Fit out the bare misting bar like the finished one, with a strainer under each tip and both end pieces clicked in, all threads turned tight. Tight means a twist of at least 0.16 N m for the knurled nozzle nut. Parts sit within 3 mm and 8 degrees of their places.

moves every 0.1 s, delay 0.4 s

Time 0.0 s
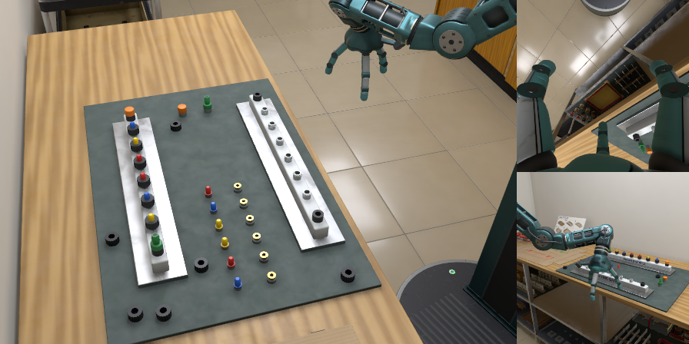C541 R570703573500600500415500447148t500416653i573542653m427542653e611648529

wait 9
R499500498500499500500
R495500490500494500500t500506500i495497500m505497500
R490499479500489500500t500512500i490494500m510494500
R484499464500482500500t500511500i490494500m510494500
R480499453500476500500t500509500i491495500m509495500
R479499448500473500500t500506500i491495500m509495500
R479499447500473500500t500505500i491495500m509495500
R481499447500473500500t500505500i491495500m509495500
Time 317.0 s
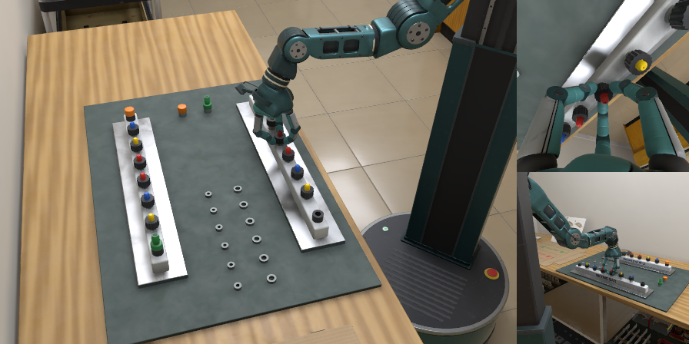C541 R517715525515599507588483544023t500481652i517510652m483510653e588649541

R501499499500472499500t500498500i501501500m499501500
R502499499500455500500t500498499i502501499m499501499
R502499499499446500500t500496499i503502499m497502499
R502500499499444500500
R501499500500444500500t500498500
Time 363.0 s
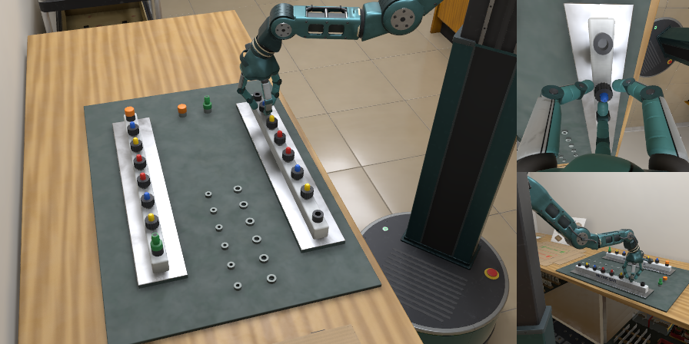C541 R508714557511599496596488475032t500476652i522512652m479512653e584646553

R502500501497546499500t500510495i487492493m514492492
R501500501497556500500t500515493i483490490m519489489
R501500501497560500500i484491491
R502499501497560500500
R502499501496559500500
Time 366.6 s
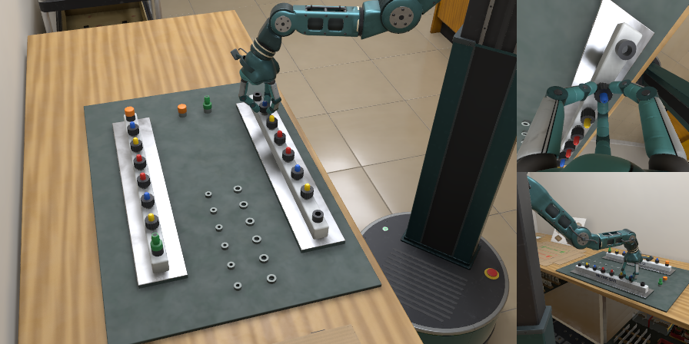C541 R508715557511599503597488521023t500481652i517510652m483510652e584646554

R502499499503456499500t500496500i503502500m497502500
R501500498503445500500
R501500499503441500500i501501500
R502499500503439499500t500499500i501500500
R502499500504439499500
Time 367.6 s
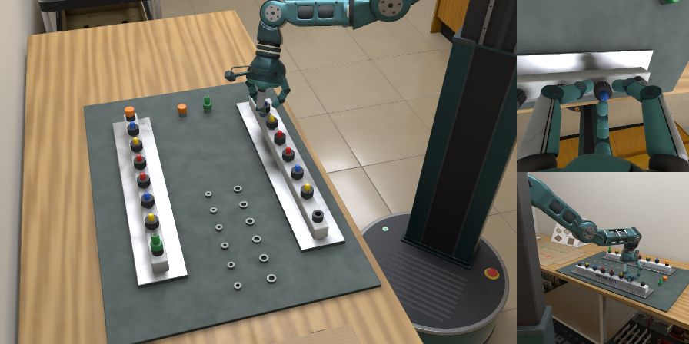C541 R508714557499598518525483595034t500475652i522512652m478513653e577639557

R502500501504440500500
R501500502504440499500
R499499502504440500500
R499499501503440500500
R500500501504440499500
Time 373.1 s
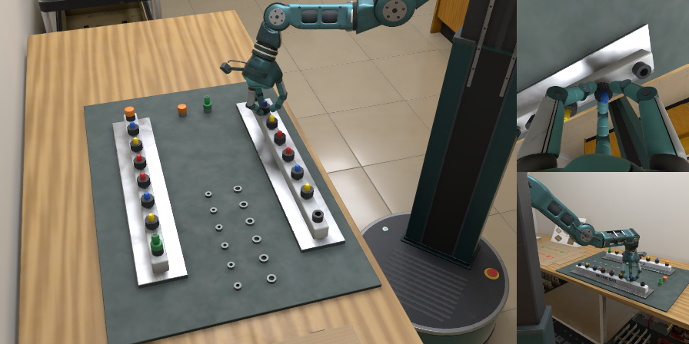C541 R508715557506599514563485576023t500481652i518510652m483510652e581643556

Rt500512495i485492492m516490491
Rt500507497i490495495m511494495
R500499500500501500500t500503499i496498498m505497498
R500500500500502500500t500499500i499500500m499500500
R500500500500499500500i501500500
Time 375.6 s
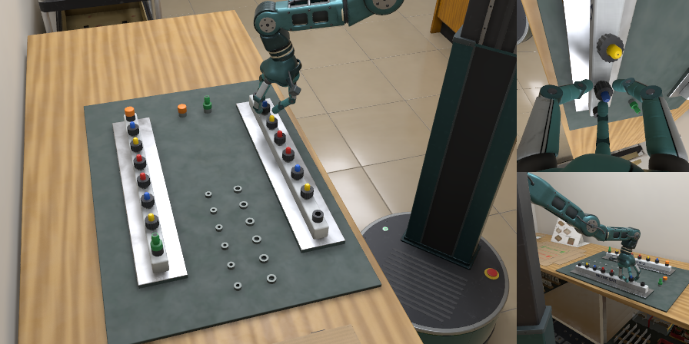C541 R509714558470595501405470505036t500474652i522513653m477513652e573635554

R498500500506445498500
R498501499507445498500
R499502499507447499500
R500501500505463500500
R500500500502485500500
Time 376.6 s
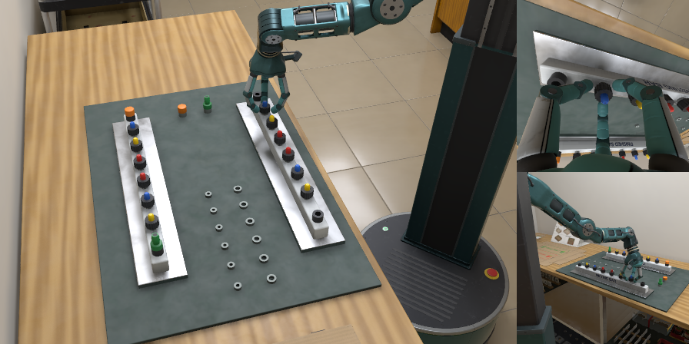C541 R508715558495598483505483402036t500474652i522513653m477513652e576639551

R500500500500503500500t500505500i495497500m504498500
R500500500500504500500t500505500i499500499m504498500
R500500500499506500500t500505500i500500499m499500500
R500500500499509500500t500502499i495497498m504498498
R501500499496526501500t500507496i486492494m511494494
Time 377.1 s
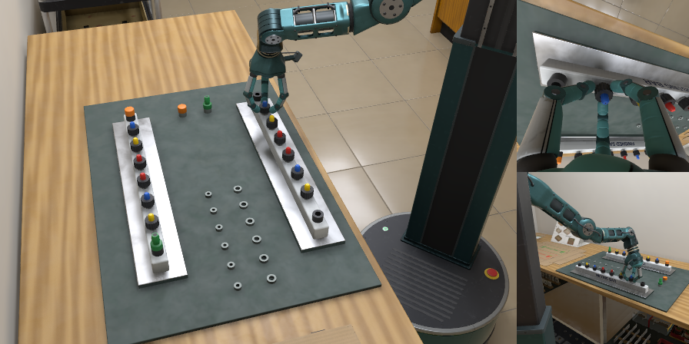C541 R508715558495598483503483401028t500478652i519511653m480512652e576638551

R502500499494546501500t500510494i482490491m516491492
R502500499493557502500t500511494i482490491
R502499498493559503500t500512495i481489490m517490491
R501499498494559502500t500513494i479488488m519490490
R500499498495560501500i478488488m520489489
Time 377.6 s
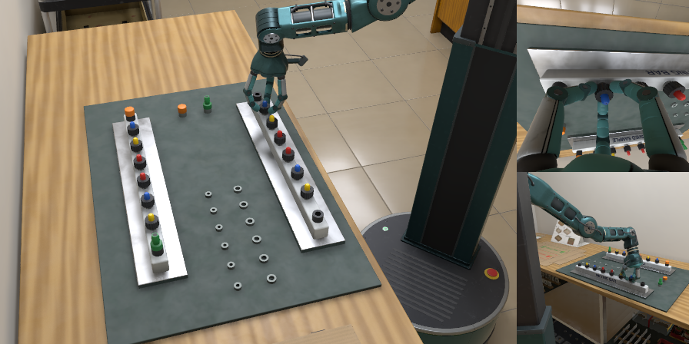C541 R508715558491598482483480403025t500481652i518511653m481511652e574637551

R499499497496560500500i478488487m520489489
R499499498496560500500i478488487m520489489
R498499498496560501500
R498499499496560501500
R497498499495560500500
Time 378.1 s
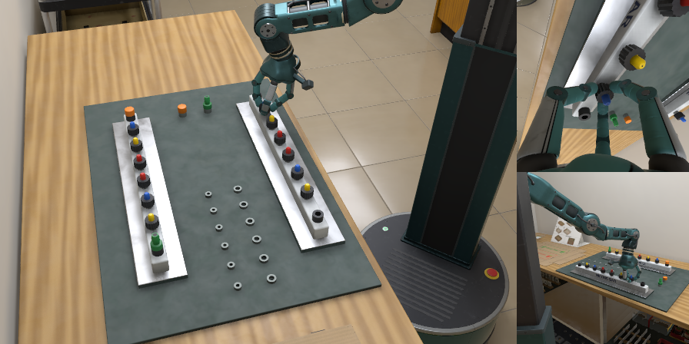C541 R509715558471596493409471471023t500482651i518510653m482511652e572634554

R497498500494560499500
R497499501493560499500m520490489
R497499502492560500500i478488487m520490489
R498498502493560501500i477488487m520490490
R498499502495561502500i478488487m519491490
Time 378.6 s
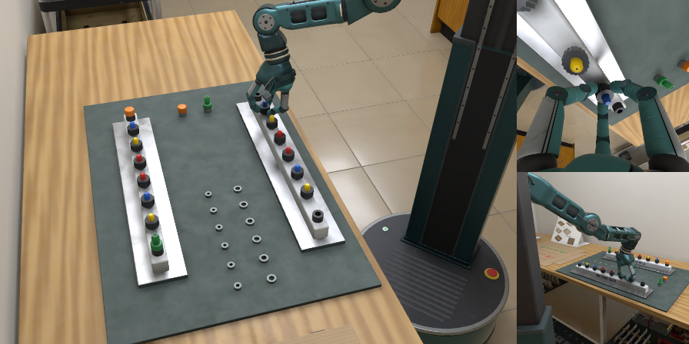C541 R509715557481596519441474576023t500482651i518510653m482510652e572634555

R498499501496561502500t500514493i478489487m518491490
R499500501497561502500i478489488m519491490
R499500502497560501500i478488488m519491490
R500500502498558501500i479489488m519491490
R500500501499542501500m520491489
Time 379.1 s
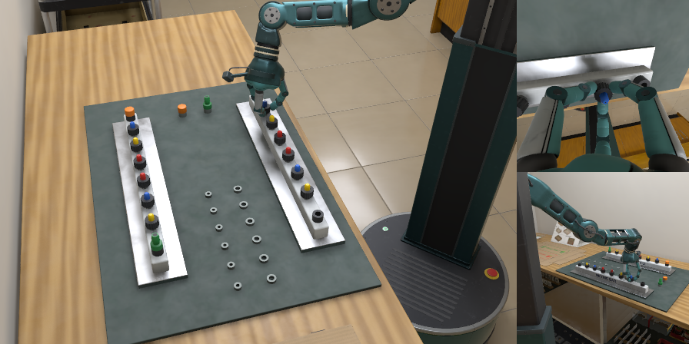C541 R508715557501599517532484593023t500481652i517510652m483510652e577639557

R500500500500519502500i480489488m520491489
R500500500500505501500m520491489
Rm520490489
Rt500513494i482490489m518491490
R500500500501502500500t500506498i491495496m508496496
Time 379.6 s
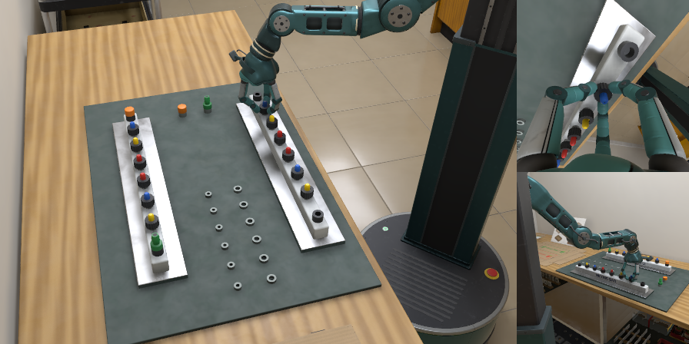C541 R508715557512599504597488523022t500481651i516509652m482510652e583646555

R500500500501504500500t500499500i500500501m500500501
Rt500499500i501500500m499500500
R500500499t500498500i501501500m499501500
R500495500500500500500t500498499i501501499m499501499
R500488500500498500500t500496499i503502499m497502499
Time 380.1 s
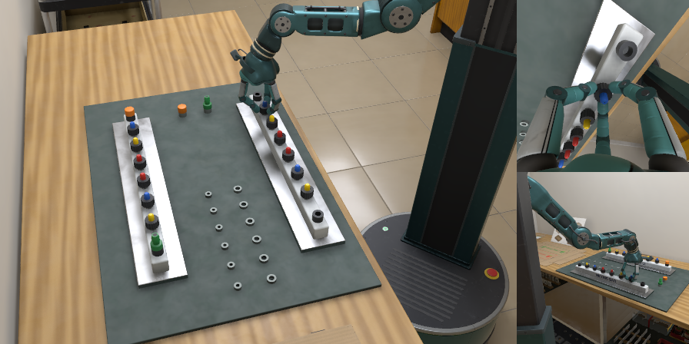C541 R508715557511599504597488521024t500480652i517510652m482511652e584646555

R500480500500498500500t500496500i505503499m496502500
R500474498500497500500
R500467493499492501500t500498501i503501500
R500460487499485502500
R499460479498479503500
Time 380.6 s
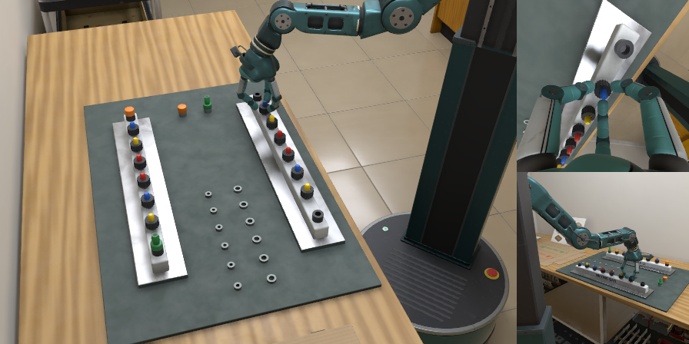C541 R508712557511599504597488521031t500476651i520512652m479512652e584646554

R498465471498475503500
R498472465497473503500
R498478460497473503500
R497484458497476502500
R497489457497481501500
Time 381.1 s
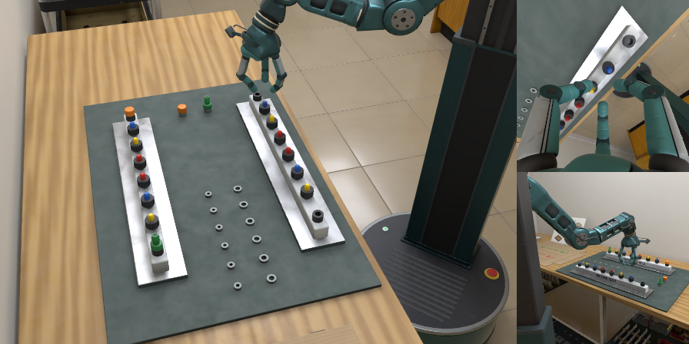C541 R507693550506600504589493544037t500473652i524514652m477514652e585647553

R498494464497488500500
R499497475498495500500
R500499487
hold
R500500500500500500500
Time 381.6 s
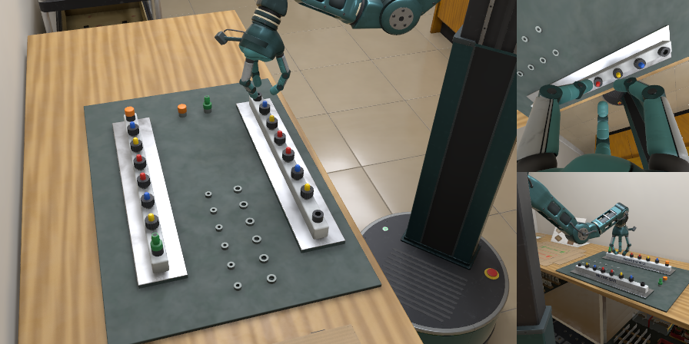C541 R506684531501600501565499576037t500473652i524514652m477514652e581643547

hold
hold
B503500495
B510500484
B519499467
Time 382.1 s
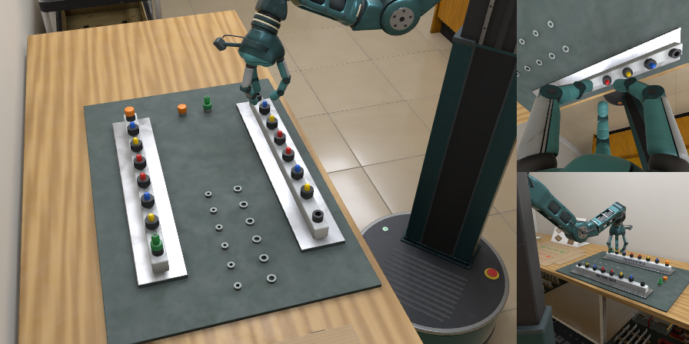C541 R506683524501600500561500579037t500473652i524514652m477514652e580642544

R498501499 B527499448
R497502499 B533497433
R497502500 B539496422
R498501502 B543495416
B546495416
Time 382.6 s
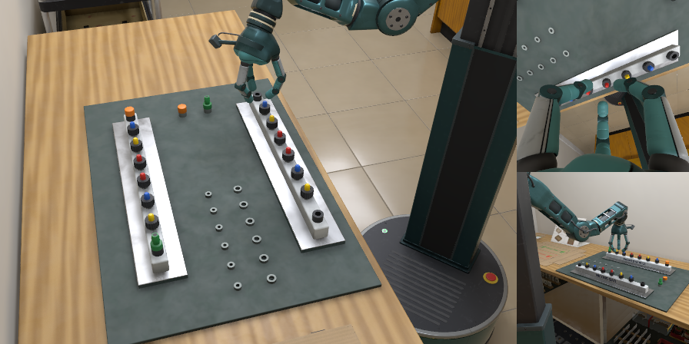C541 R502682526500600500564500577037t500473652i524514652m477514652e577642543

B546495417
B544495421
B540495428
B534496440
B527496454
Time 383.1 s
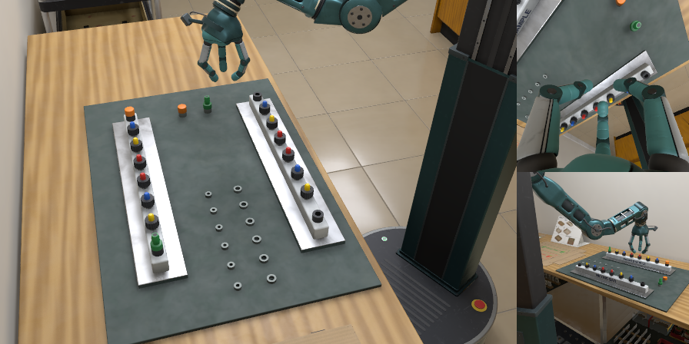C541 R482683549501600500582500558037t500473652i524514652m477514652e560642546

R502499500 B520497469
B511497485
R502499498
hold
hold
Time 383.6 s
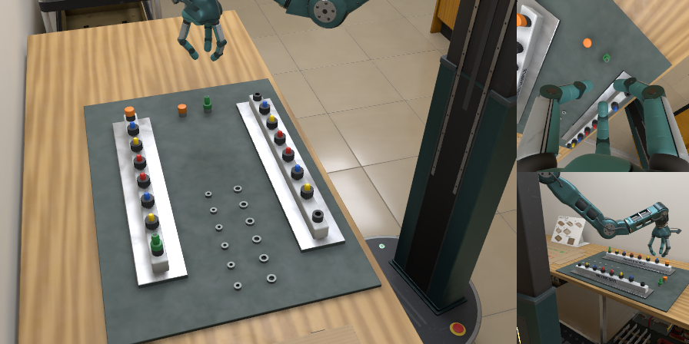C541 R470683573501600500593499537037t500473652i524514652m477514652e546642553

hold
R499500500
hold
hold
hold
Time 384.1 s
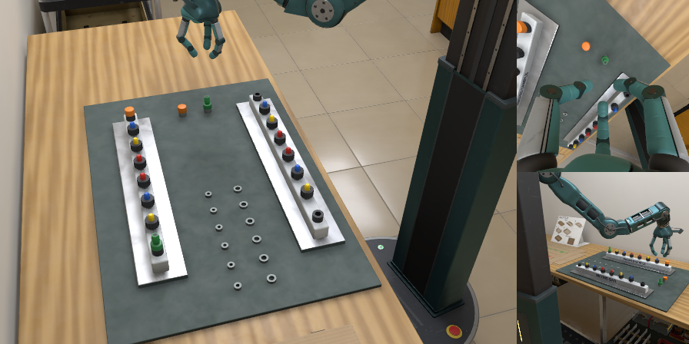C541 R470683573500600500593500536037t500473652i524514652m477514652e544642553

hold
B500500500
hold
hold
R500502500
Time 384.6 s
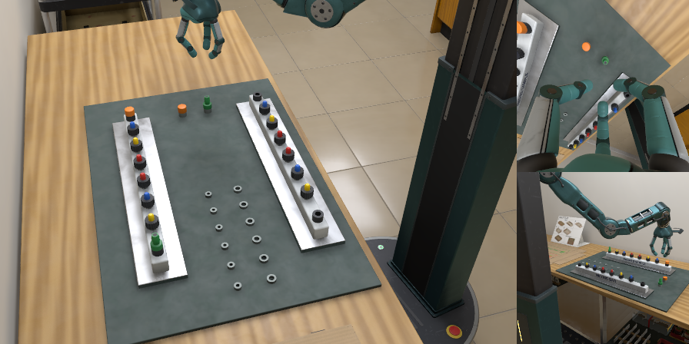C541 R470683574501600500593500536037t500473652i524514652m477514652e544642553

R500507500e500507500
R501514500e500515500
R500520500e500521500
R500526500e501523500
R499527500e501523499
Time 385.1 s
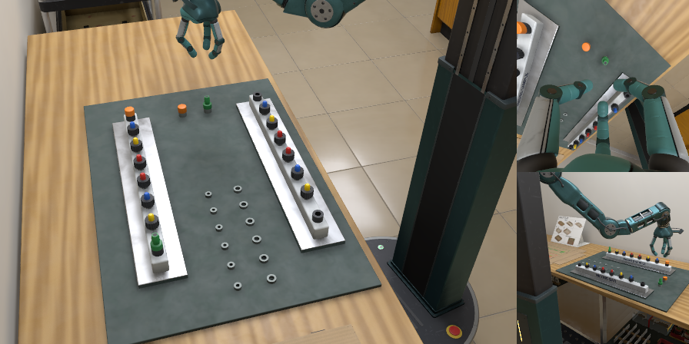C541 R470684574501600500593500536037t500473652i524514652m477514652e544642553

R500524500e500522500
R500521500e500522500
R500521500e500522500
R500522500e500522500
R500521500e500521500
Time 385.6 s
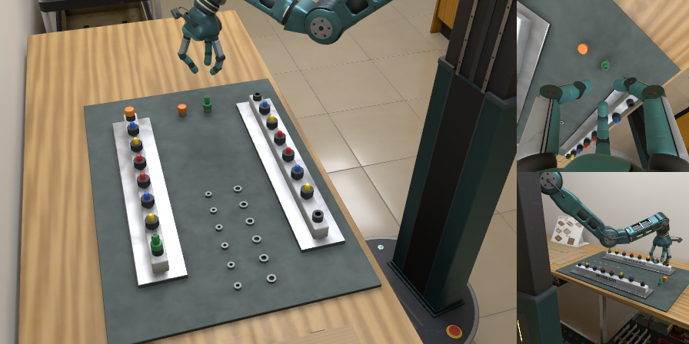C541 R470695574501600500593500536037t500473652i524514652m477514652e544652553

R500520499e500521500
R500519499e500521500
R500515500e499520500
R500507500e499513501
hold
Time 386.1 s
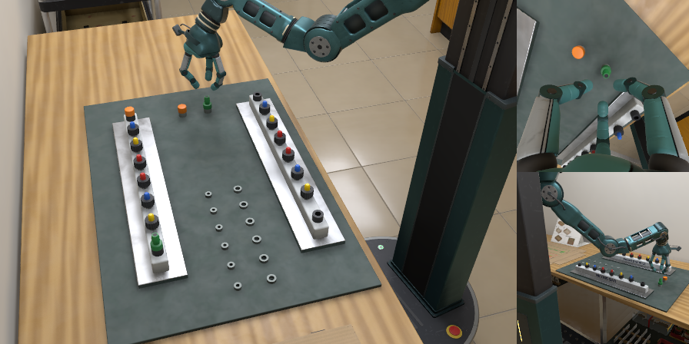C541 R470708574501600500593500536037t500473652i524514652m477514652e544664553

hold
R501501500
hold
hold
hold
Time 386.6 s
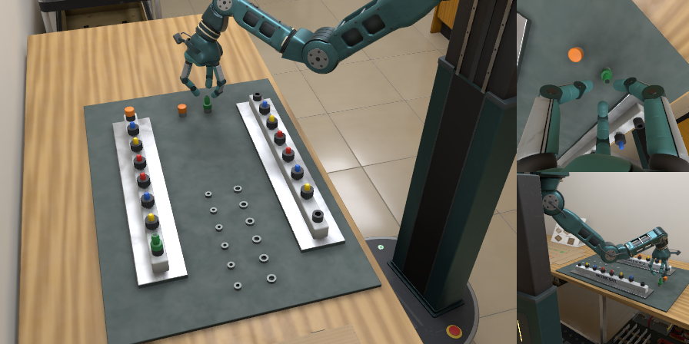C541 R469712574500600500593500536037t500473652i524514652m477514652e543672553

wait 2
R500508502
R499517505
R499524506
R499525506
R499521504
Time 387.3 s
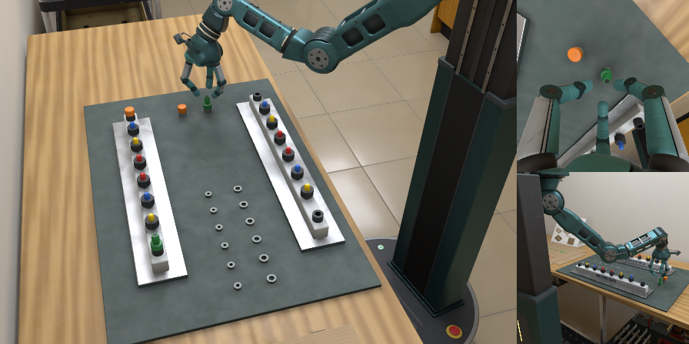C541 R470713574500600500593500536037t500473652i524514652m477514652e544672553

R500515501
R500507499
hold
R500500500
hold
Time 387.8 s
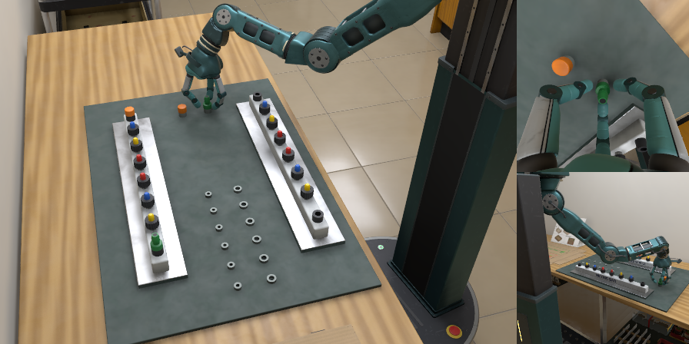C541 R469724576501600500593499536037t500473652i524514652m477514652e544672554

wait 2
Rt500504500i497498500m504498500
hold
Rt500504500i497498500m504498500
Rt500504500i497498500m504498500
Rt500504500i497498500m504498500
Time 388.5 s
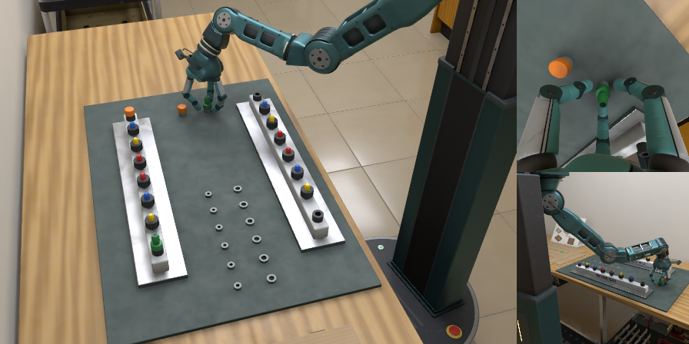C541 R469726576501600500593500536037t500474652i524514652m477514652e545672554

Rt500504500i497498500m504498500
Rt500504500i497498500m504498500
Rt500504500i497498500m504498500
Rt500499500i496498500m501500500
R500500500t500506498i493496497m508495496
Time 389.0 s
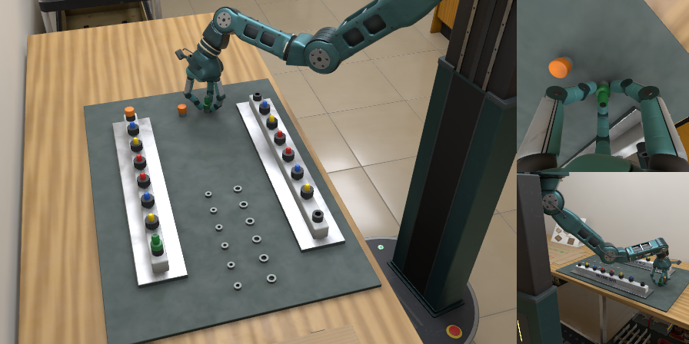C541 R469726576501600500593500536024t500480652i519511652m483510652e545672554

Rt500518491i479488487m522487486
Rt500523487i474485481m528484480
R500496500i475485482
R500488500
R502480497m526485482
R505475491
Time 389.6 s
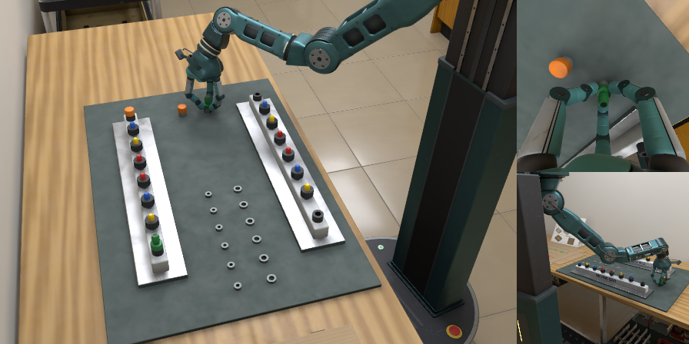C541 R469726576501600500593500536017t500484652i516509652m486508652e545672554

R510475482500498500500
R516476471500496500500t500522487i473485481m528484480
R522478462500494500500t500524485i470483477m531482476
R525481456500491499500t500527483i467481474m534480473
R527484453500489499500t500528482i466480472m535480471
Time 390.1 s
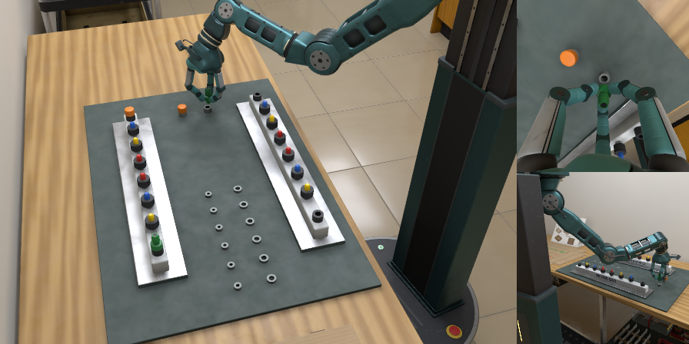C541 R470718575500600500593500536017t500484652i515509651m486508652e545673553

R527487452499488499500
R528489452499487499500
R528490452499486499500
R528491451500486499500
R528493450500488499500
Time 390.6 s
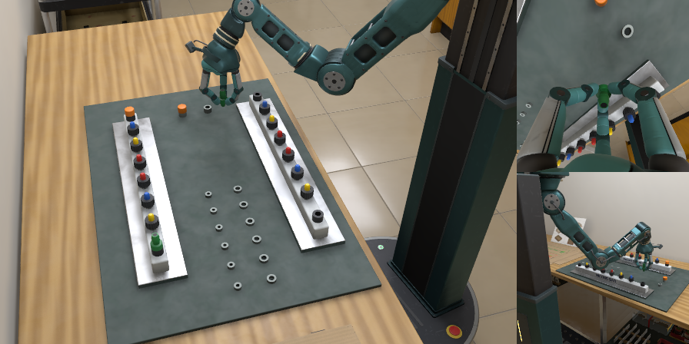C541 R483706552500600501586500550016t500484651i515509651m486508652e552681544

R527494450499490499500
R527495451499491500500
R528496451499493500500
R528497451499495499500t500526484i468482475m532481474
R528497451500495499500t500520488i474485482m526485481
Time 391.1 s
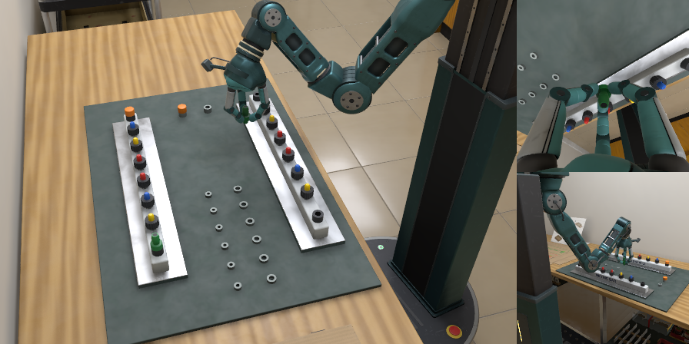C541 R498701526500600501573500569016t500484651i515509651m486508652e559687533

R528498451500493499500t500520489i475485483m525485482
R528500451499489500500
R528501452499484500500t500521487i473484481m527484480
R527502452499479500500t500524485i470483477m530482476
R527504452500476499500t500527483i467481474m533481473
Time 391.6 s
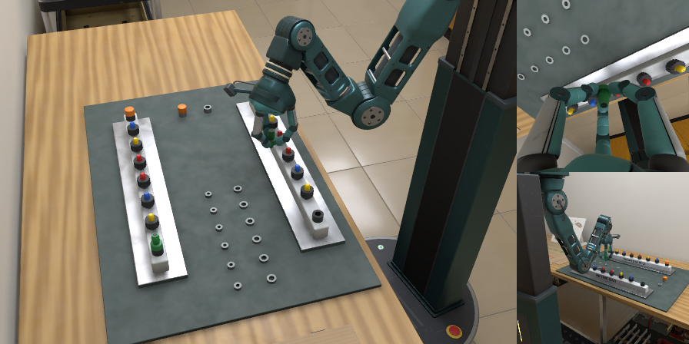C541 R513699500500600501564500577017t500484651i515509651m486508652e567690522

R526506455500475499500t500528482i466480472m535480471
R523508459499474499500
R519508467499479500500
R513507476499488500500
R508505486499495500500t500526484i468481475m532481474
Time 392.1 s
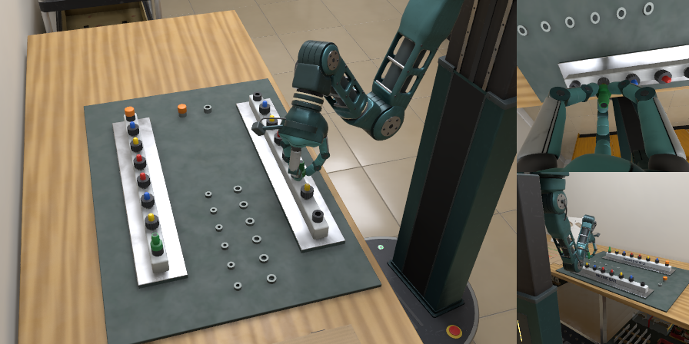C541 R528700474500600501533499594016t500484651i515509651m486508652e572691513

Rt500520489i474485482m526485482
Ri475485483m525485482
hold
hold
hold
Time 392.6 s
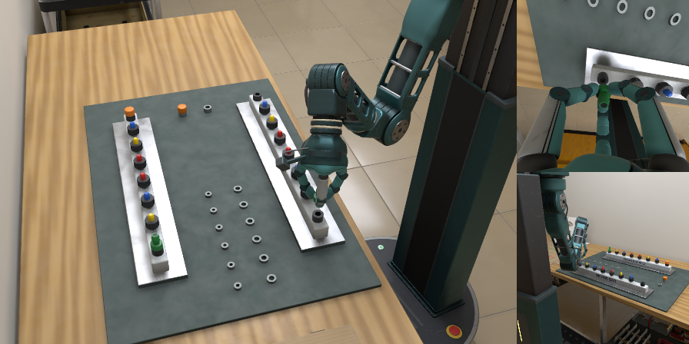C541 R535704461500600500508500600016t500484651i515509651m486508652e574691508

R500509500
R500518500
R500518500
R500513500
R501510500
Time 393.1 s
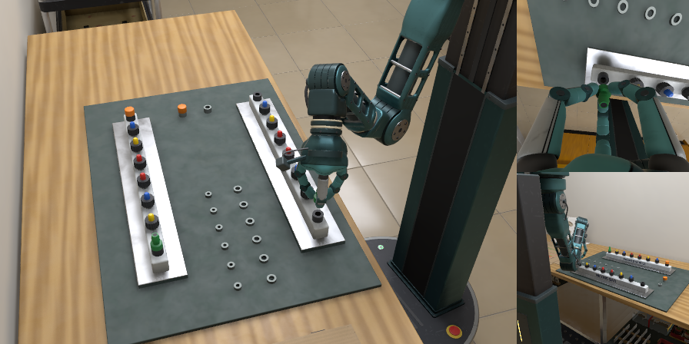C541 R535704461500600500508500600017t500484651i515509651m486508652e575691509

R500508500
R500507500
R500507500
R500507500
R500509500t500521488i473484481m527484481
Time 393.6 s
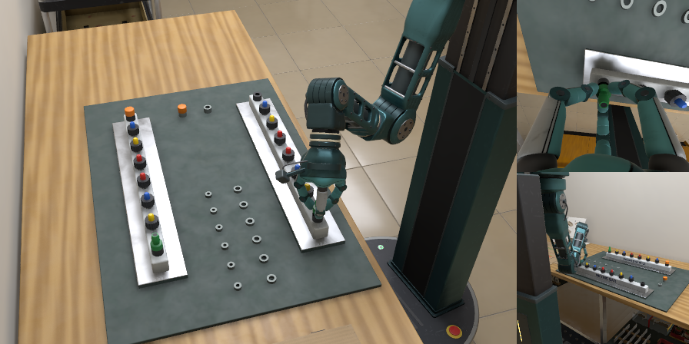C541 R535712461500600500508500600017t500484651i515509651m486508652e579693512

R500511500t500524485i470482477m530482477
R500514500t500527483i467481474m533481473
R500516500t500528482i466480473m535480471
R500518500
hold
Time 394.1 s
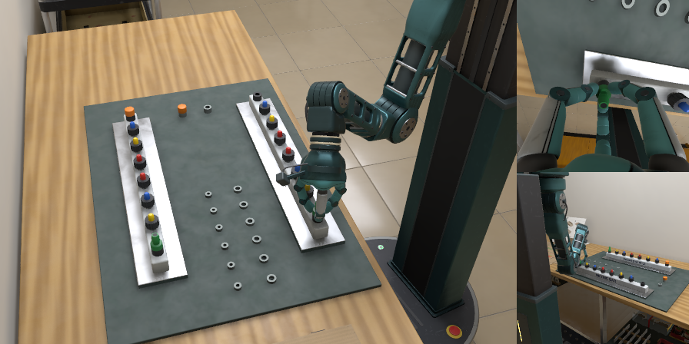C541 R535714461499600499508501600016t500484651i515509651m486508651e580693513

hold
R499511500
R500506500
R500501500
R500497500
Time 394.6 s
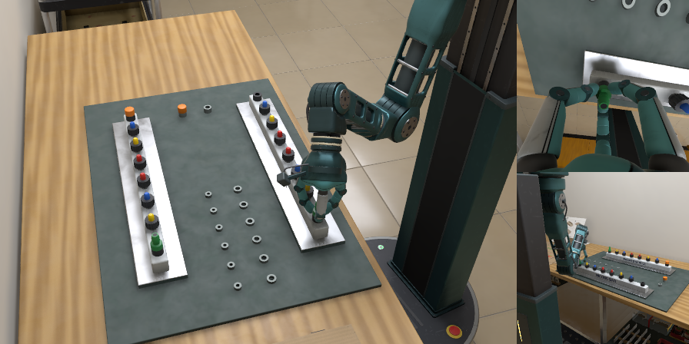C541 R535715461498600498508502600016t500485651i515509651m486508651e580693513

R500497500
Rt500526484i468482475m532481474
Ri467481474m533481472
Rt500528482i466480472m535480471
Rt500522488i473484481m528484480
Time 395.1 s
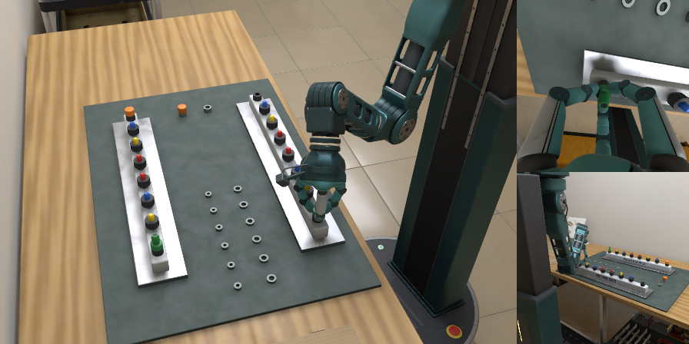C541 R535714461500600500508500600016t500485651i515509651m486508651e580693512

R500499500500501500500t500508497i490494495m510494495
R500500500500502500500t500499500i501500500m499500500
Rt500499500
R500499500t500499499i501501499m499501499
R500492500t500498499i501501499m499501499
R500484500t500494500i504503500m495503500
R499479501500502500500t500492501i506504501m493504501
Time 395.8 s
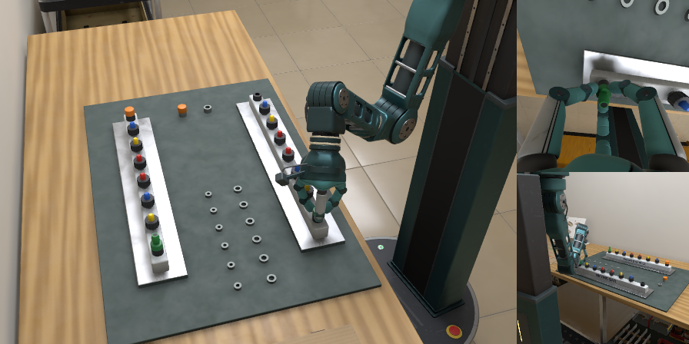C541 R535714461500600500510500600020t500483652i517510652m484509652e580693512

R497478504500506500500i504503501
R491479512500511500500
R484481521500515499500
R477485531500518499500t500499500
R471489539500520500500
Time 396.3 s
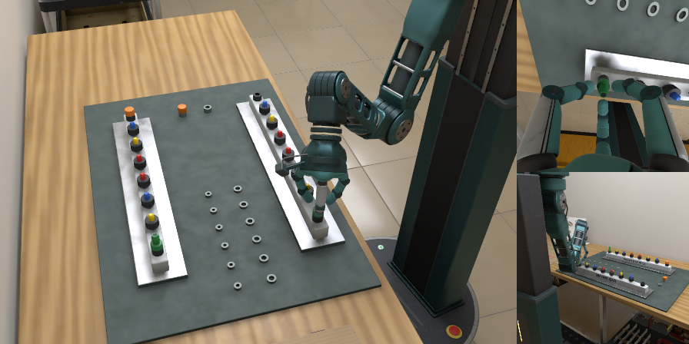C541 R535707461500600500512500599033t500475652i522513652m479512652e577692510

R468494543501520500500
R467497544501518500500
R467499544501513500500
R466501544501509501500
R466503545501506501500
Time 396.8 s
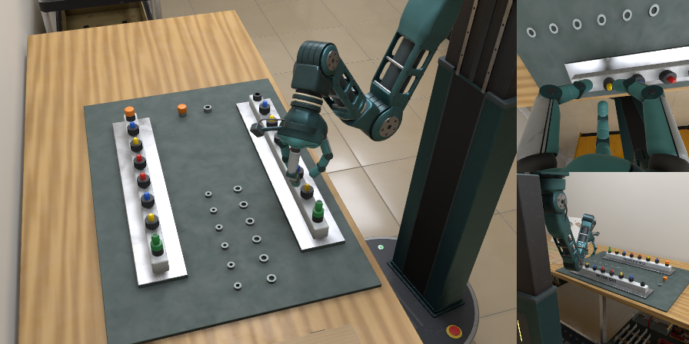C541 R524698476500600499542501591037t500473652i523513652m477513652e571691512

R467504545500505500500
R467504544500506500500
R467505544500507501500
R467505544501509501500
R467506544501511501500
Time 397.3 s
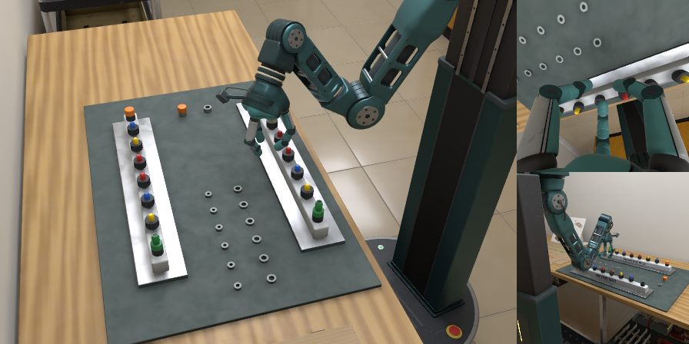C541 R506699500501600500559500581037t500473652i523513652m477513652e563689520

R467508544501513500500
R467508543500515500500
R467508543500516501500
R467509544501515501500
R468511543501514501500
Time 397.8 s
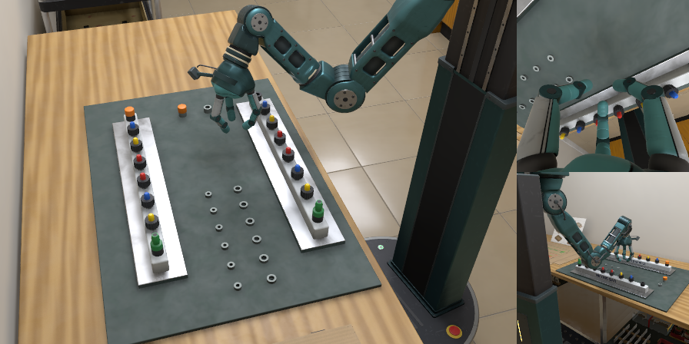C541 R488702524501600500572500570037t500473652i523513652m477513652e554684530

R467512543501514501500
R467513543501512501500
R467513543501510501500
R469514540500507501500
R472514535500505501500
